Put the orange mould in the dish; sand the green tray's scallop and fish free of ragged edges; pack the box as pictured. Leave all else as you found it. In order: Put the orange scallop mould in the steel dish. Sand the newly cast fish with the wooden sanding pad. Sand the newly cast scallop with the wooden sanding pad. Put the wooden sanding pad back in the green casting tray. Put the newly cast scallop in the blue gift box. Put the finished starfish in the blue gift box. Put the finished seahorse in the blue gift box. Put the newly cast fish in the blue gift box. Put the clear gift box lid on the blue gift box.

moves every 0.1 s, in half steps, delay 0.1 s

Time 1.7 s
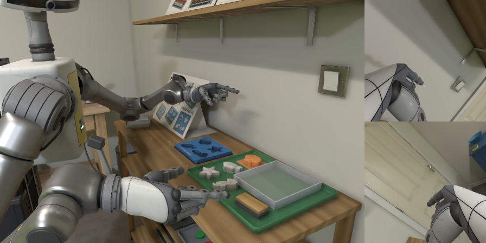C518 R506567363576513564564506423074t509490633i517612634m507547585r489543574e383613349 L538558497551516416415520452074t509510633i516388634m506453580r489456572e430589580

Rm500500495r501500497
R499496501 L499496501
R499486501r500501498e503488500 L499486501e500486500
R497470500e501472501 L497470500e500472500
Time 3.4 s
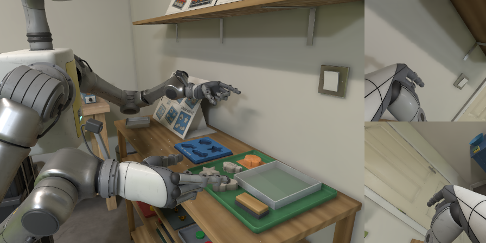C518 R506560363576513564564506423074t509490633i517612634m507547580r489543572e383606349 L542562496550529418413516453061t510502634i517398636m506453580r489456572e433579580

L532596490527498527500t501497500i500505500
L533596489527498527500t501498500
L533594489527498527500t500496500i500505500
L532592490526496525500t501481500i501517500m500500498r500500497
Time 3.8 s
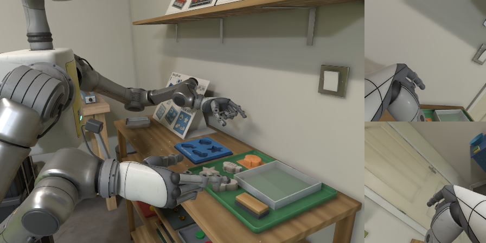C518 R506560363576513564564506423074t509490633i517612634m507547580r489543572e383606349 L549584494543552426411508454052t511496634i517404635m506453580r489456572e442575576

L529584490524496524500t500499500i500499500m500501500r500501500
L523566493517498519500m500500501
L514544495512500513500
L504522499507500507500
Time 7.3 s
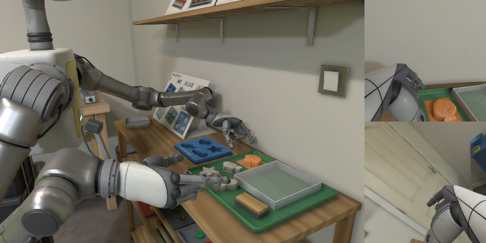C518 R506560363576513564564506423074t509490633i517612634m507547580r489543572e383606349 L555603492533570437411500454050t511494634i517404635m506453581r489457571e450574570

L524506454508500503500
L530510441510500505500
L528516442510500505500i500502500
L519522459507500502500t501497500i500505500
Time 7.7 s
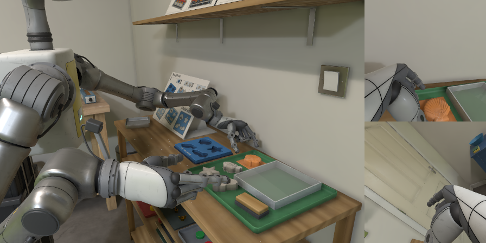C518 R506560363576513564564506423074t509490633i517612634m507547580r489543572e383606349 L560605483531575441411500454050t511494634i517404635m506453581r489457571e459573560

L508526479504500502500t501493500i500508500
L502528496t502490500i500510500
L497528500t502490500i500511500
L497518503t502491500i500505500
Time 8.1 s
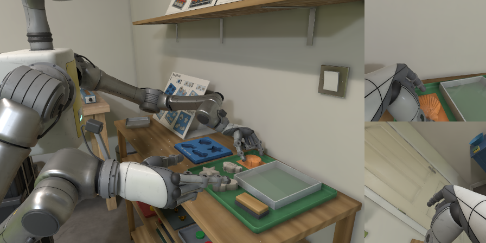C518 R506560363576513564564506423074t509490633i517612634m507547580r489543572e383606349 L562611479529577443411500454038t512487634i517413636m506453581r489457571e461574556

Lt500501500i500502500
Lt499497499i500507499m500500498r500499498
Lt500492499i501512499m500500496r500500497
Lt500490499r500500497
Lt500489499i500512499m500500497r500500497
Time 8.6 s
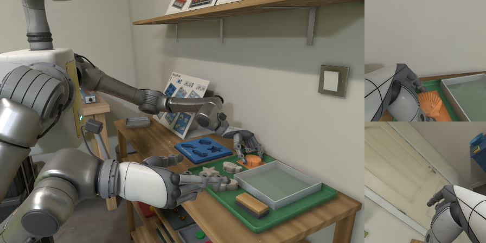C518 R506560363576513564564506423074t509490633i517612634m507547580r489543572e383606349 L563613479530577443411500454036t513486634i517415635m506453578r489457569e461575556

Lt500489499m500500497r500500497
L497500500t500489499m500500497r500500497
L497488500t500489499m500500497r500499497
L497470500t500489499m500500497r500499497e503494500
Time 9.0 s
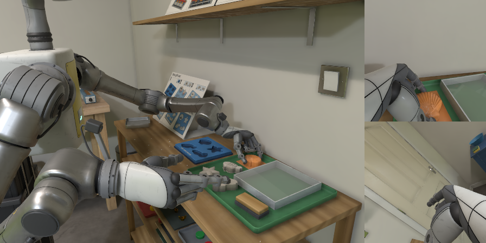C518 R506560363576513564564506423074t509490633i517612634m507547580r489543572e383606349 L562613479530577443411500454035t513485634i516415635m507453574r489457566e461575556

L497454503t500489499i501512499m500500497r500499497
L494450503t500489499m500500497r500499497
L488452508500498500500t500489499m500500497
L479458513500496500500t500489499m500499497r500499498
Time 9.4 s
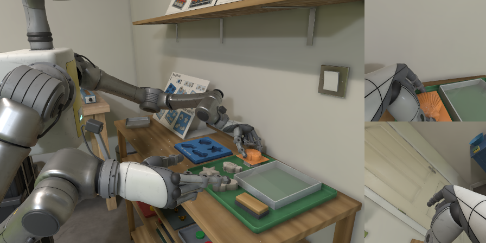C518 R506560363576513564564506423074t509490633i517612634m507547580r489543572e383606349 L562604479530577443411500454036t513486634i516415636m507452570r489455562e462571558

L458468528500494500500t500488499r500499499
L431482543500490500500t500488499r500498499
L412494555499486499500t500488499
L405500562500484500500t500488499e430524557
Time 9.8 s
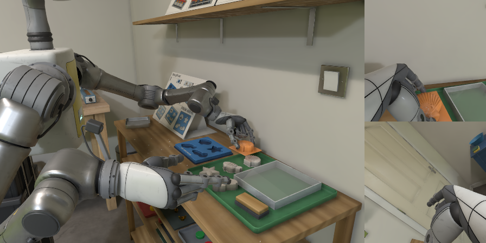C518 R506560363576513564564506423074t509490633i517612634m507547580r489543572e383605349 L552599486534577445414500448036t513486634i516415636m507451568r489453560e453572568

L402502564500484500500t500488499
L402502564500484500500t500488499
L402504564500484503500t500488499
L403504566500482503500t500488499
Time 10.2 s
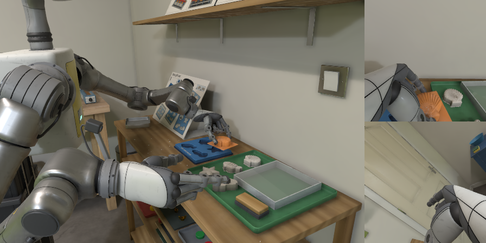C518 R506560363576513564564506423074t509490633i517612634m507547580r489543572e383606349 L532599500541576449421501438036t513486634i516415636m507451568r489453560e437575580

L404504570500482500500t499488499
L407504573500484500500t499488499
L410504573501484501500t499488499
L413502576501482501500t499488499
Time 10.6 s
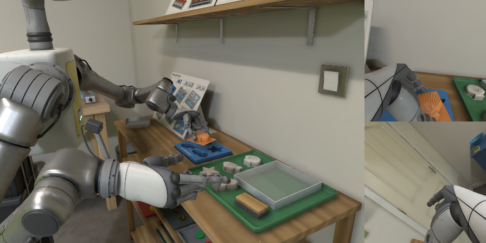C518 R506559363576513564564506423074t509490633i517612634m507547580r489543572e383606349 L512600515546576455430501429036t513486634i516416636m507451568r489453560e418573591

L417502581500482500500t499488499
L419504584500482500500t499488499
L422504584500482503500t499488499
L425502587500480503500t499488499
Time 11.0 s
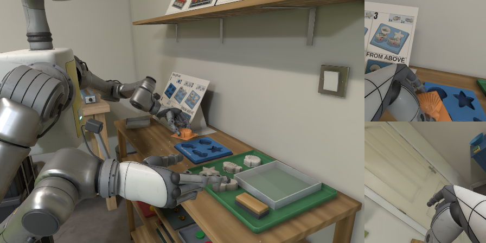C518 R506559364576513564564506423074t509490633i517612634m507547580r489543572e383606349 L495601532552576461440501420036t513486634i516416636m507451568r489453560e397564600

L427502590500480500500t499488499
L430504590500482500500t499488499
L432502589500482500500t499488499
L433502587500482500500t499488499
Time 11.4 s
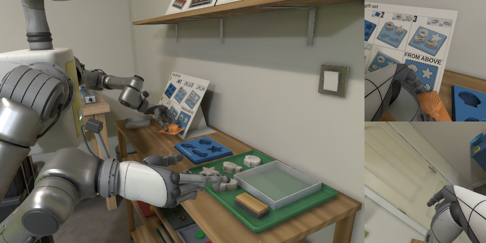C518 R506559364576513564564506423074t509490633i517612634m507547580r489543572e383606349 L480601552557576468452500412036t513486634i516416636m507451568r489453560e376546605

L444502575501484501500t499488498i502512498
L458500554501488501500t499488498
L476498533500492500500t498488499
L489500512t499488499i501511499
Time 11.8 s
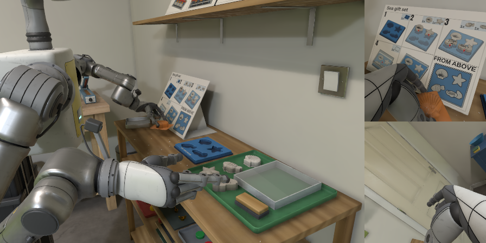C518 R506559364576513564564506423074t509490633i517612634m507547580r489543572e383606349 L470602566559576474461500408036t513486634i517416635m507451568r489453560e367530605

L497498503503498500500t499488499
Lt499488499
Lt499488499
Lt499488499
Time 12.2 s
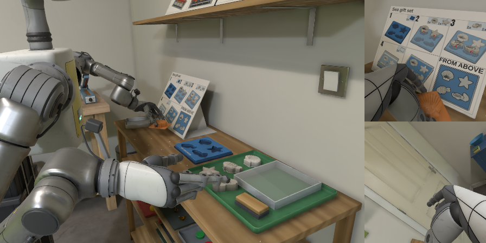C518 R506559364576513564564506423074t509490633i517612634m507547580r489543572e383606349 L469602567560577476462500408036t513486634i517416636m507451568r489453560e367530605

Lt499488499
Lt499488499
L500500497t499488499
Lt499488499
Lt499488499
Lt499488499
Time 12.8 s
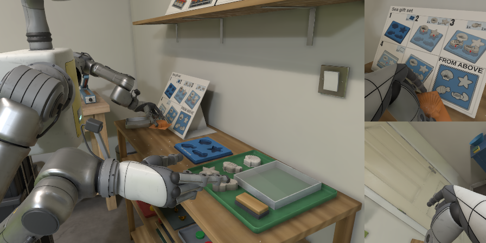C518 R506559364576513564564506423074t509490633i517612634m507547580r489543572e383606349 L470602567560577476462500408036t513486634i517416636m507451568r489453560e367531605

Lt499488499
Lt499488499
Lt499488499 B496500506
Lt499488499 B488499518
Lt499488499 B478498535
Lt499488499 B469497550
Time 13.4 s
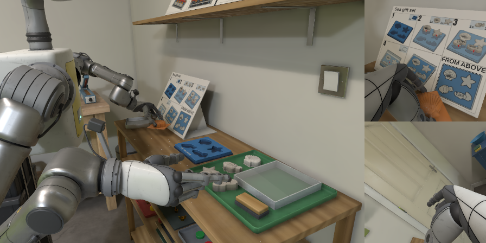C518 R506560367573514566566506425074t509490633i517612634m507547580r489543572e384606347 L463603569560577478465500406036t513486634i517416636m507451568r489453560e354531602

Lt499488499 B462496561
Lt499488499 B457494567
L499498499t499488499 B456494570
Lt499488499 B458495568
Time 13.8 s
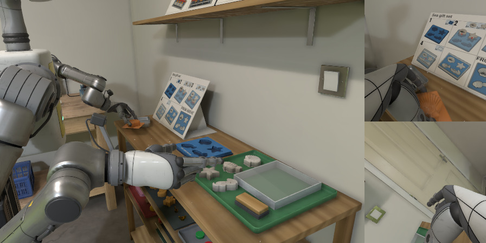C518 R503559383560513579579506439074t509490633i517612634m507547580r489543572e387606341 L423602574564576489483500401036t513486634i517416636m507451568r489453560e310531585

Lt499488499 B462496561
Lt499488499 B468496549
Lt499488499 B478497535
L504500499t499488499 B489499519
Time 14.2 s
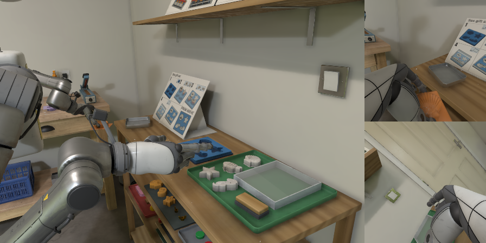C518 R498559397546513588588506453074t509490633i517612634m507547580r489544572e391606337 L388602572565576500500501400036t513486634i517416636m507451568r489453560e277531567

Lt499488499
Lt499488499
Lt499488499
Lt499488499
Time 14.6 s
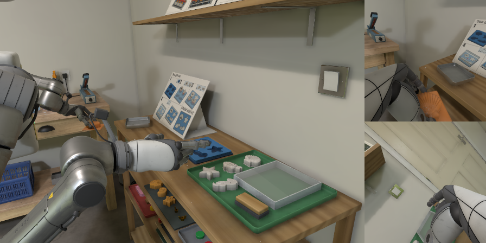C518 R498560399544513589589506455074t509490633i517612634m507547580r489544572e392606337 L385602572564577501502500400036t513486634i517416636m507451568r489453560e275531565

Lt499488499
Lt499488499
Lt499488499
Lt499488499
